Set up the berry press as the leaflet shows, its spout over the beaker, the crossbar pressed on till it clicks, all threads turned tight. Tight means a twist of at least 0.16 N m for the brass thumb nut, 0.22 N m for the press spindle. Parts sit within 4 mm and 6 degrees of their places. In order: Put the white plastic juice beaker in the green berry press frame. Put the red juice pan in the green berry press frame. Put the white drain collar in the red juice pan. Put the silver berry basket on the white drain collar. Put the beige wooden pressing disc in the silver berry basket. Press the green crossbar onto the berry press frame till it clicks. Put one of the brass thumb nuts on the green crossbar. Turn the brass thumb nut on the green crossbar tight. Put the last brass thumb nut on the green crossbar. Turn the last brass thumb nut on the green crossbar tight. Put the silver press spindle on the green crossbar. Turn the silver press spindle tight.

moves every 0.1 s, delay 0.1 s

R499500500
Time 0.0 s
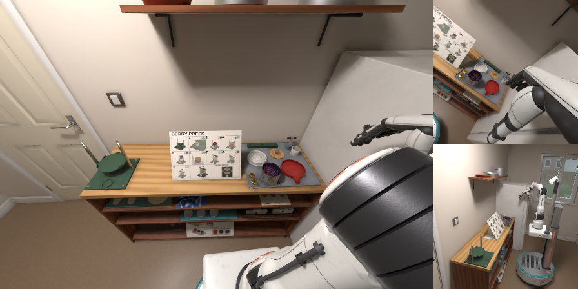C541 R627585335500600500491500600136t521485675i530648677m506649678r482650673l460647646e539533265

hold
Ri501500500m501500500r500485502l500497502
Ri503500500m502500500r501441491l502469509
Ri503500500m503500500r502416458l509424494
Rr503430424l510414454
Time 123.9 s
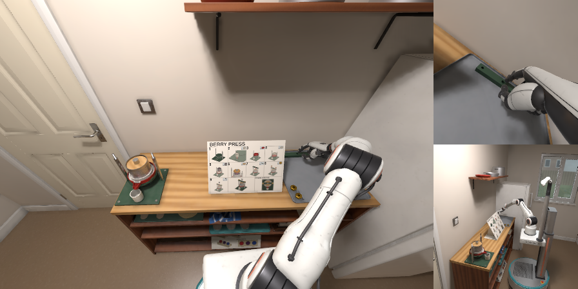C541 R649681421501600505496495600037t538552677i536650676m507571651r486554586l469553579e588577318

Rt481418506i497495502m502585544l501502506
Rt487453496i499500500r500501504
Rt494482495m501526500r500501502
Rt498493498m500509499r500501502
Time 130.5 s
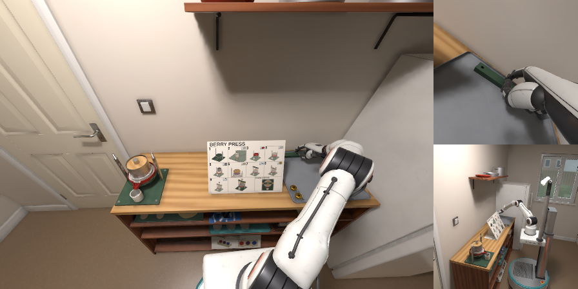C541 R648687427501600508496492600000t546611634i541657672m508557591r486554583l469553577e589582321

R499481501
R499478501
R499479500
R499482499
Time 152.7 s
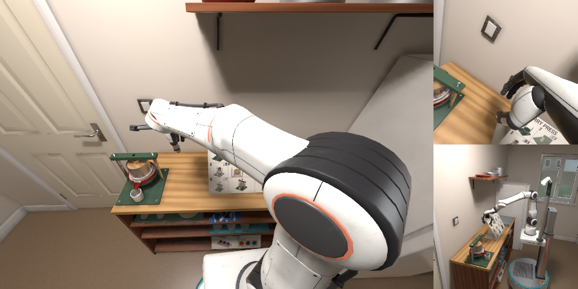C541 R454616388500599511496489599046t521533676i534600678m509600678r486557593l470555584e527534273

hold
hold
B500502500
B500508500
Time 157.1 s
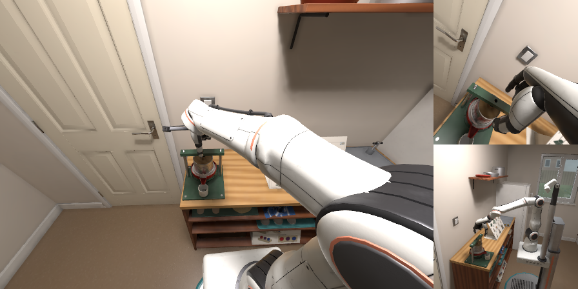C541 R486617387500599510500490599052t522517677i521618678m509562606r486557593l470555584e538533258

R554501498499504499500t500509500i500488500
R553500498499504499500t500509500i500488500
R554500499499504499500t500509500i500488500
R553500498499504499500t500509500i500494500
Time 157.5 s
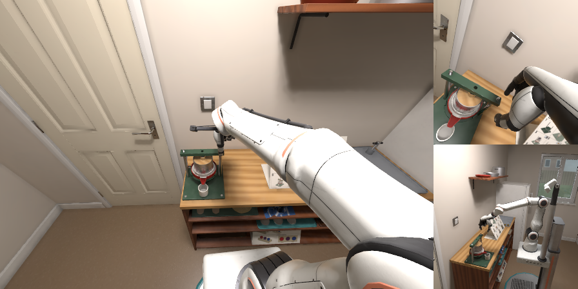C541 R510618386500600509505491599033t522528677i522603678m509562606r486557593l470555584e539534250

R553500499499504499500t500503500i500495500
R553499498499504499500t500504500
R553499499500504499500t500503499i500495499
R553499499500504498500t501511498i501488498m500500496r500500497l500501498
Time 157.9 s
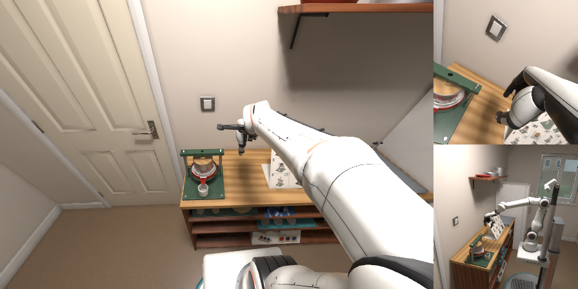C541 R536618386500600508511492599023t522535676i522597678m509562605r486557593l470555584e535535246

R553500499499504498500t500502499i500497499m500500499r500500501l501500500
R554500499499504499500t500507499i500494499m500500498r500500498l500500498
R553499499499504499500t499496501i499506501m500500503r500500502l500500502
R553499499499504499500l500500501
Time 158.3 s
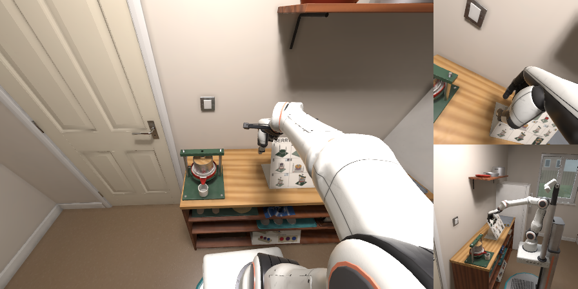C541 R559617385501600507517493598018t522538676i522594677m509561604r486557593l470556584e531534249

R554499499499504499500
R553501498499504499500
R553502499499504499500
R552503499499504499500
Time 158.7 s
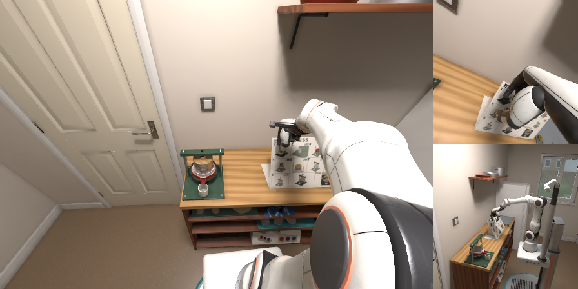C541 R579618385501600505521495598022t521536676i522597678m509562606r486557594l470555585e532533258

R553504499499504499500
R553504499500504499500
R552505499500504499500
R552507498499504499500
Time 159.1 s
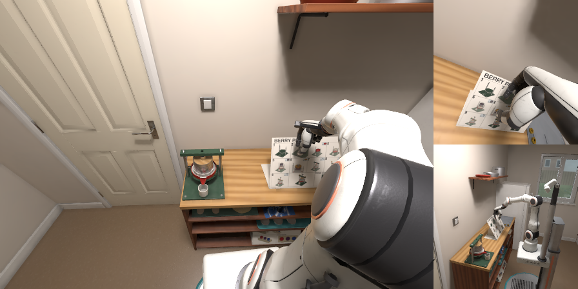C541 R606620384500600504527496596022t521536676i522597678m509562606r486557594l470555585e538533268

R552508499499504498500
R551510499500504499500
R550511499500504499500
R551512499500504499500
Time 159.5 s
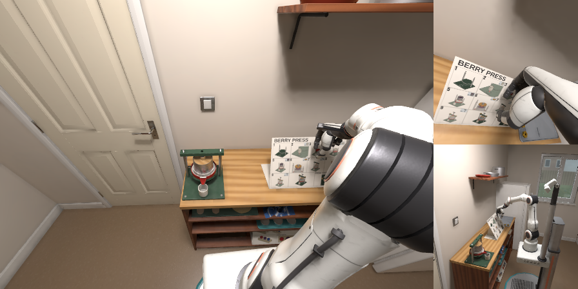C541 R629625384501600503533497595022t521536676i522597678m509562606r486557594l470555585e549535278

R550513500500504499500
R549515500500504499500
R548516499500504499500
R548518499500504499500
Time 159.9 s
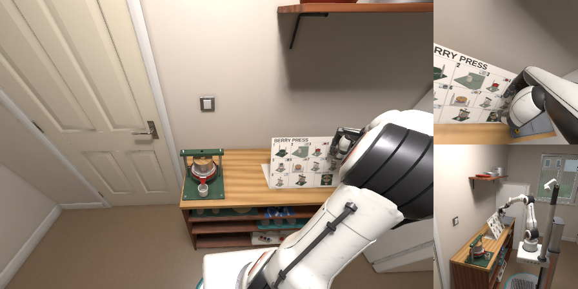C541 R648631384500600502537498593022t521536676i522597678m509562606r486557594l470555585e563541286

R548520500500504499500
R548521500500504498500
R547521500500504498500
R546521500500504499500
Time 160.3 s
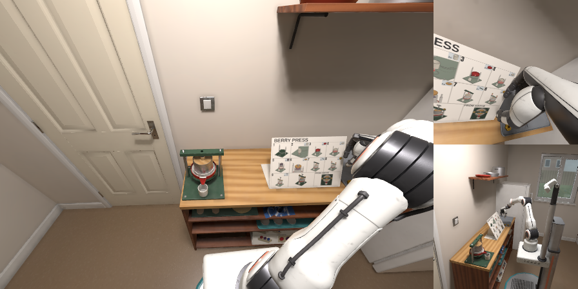C541 R670640383500600501542499591022t521536676i522597678m509562606r486557594l470555585e578550293

R545521500500503499500
R544523501500503499500
R542527501
R536534501501502498500
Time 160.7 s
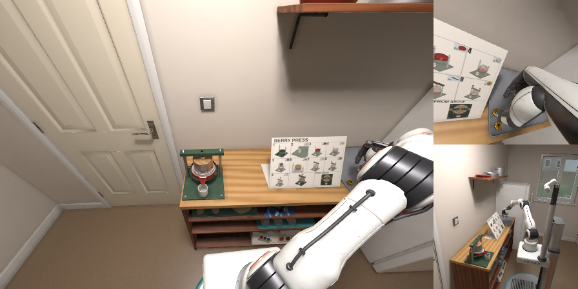C541 R690651383499600500546501589022t521536676i522597678m509562606r486557594l470555585e593565299

R528541500
R517544500
R508544501
R501537501
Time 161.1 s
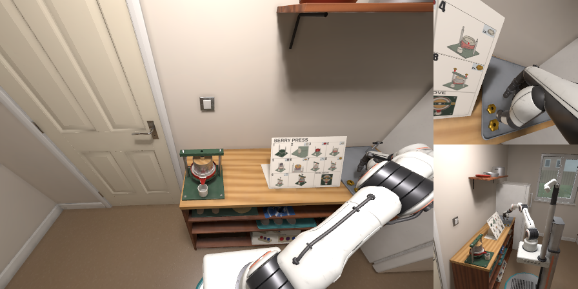C541 R699670383500600500547500589022t521536676i522597678m509562606r486557594l470555585e601578302

R499526501
R498515501
hold
hold
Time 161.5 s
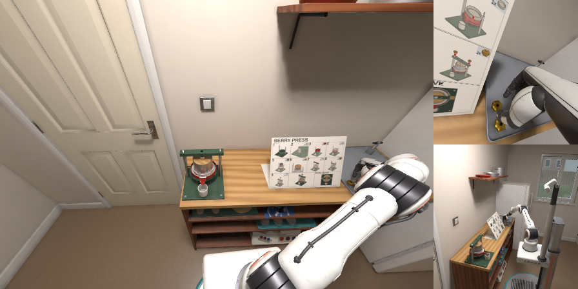C541 R699678383501600501547499588022t521536676i522597678m509562606r486557594l470555585e603580302

R499498500500500500500
hold
R498501500
R496508500
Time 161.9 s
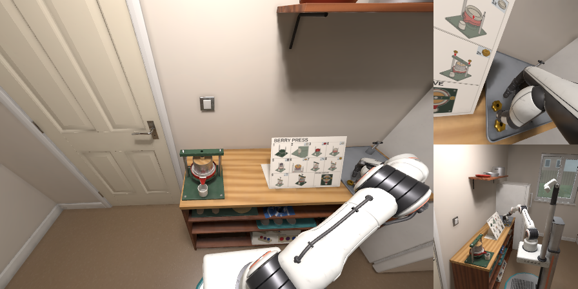C541 R699678383501600501547499588022t521536676i522597678m509562606r486557594l470555585e603581302

R495515500t500501500
R497518500t500505499i500496499m500500499r500500499l500500499
R498514500t500501500i499499500r499500500l501500500
R499507500t500504499i500496499r500500499l501500499
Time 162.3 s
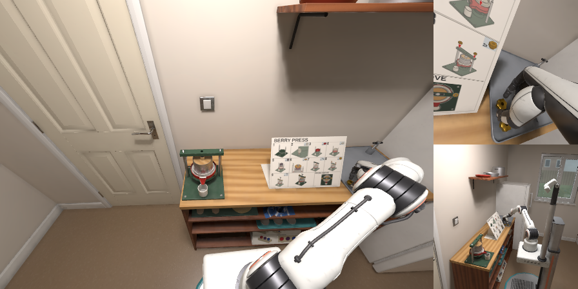C541 R698685384500600500547500588019t521538676i522595677m509562605r486557593l470555584e603583303

R499500499500499500500t501508499i501493499m500500496r500500496l501501497
Rt501512498i501489498m500500495l501500496
Rt500506499i500495499m500500495r500500496l501501496
Rt501509498i501491498m500500495r500500496l501501496
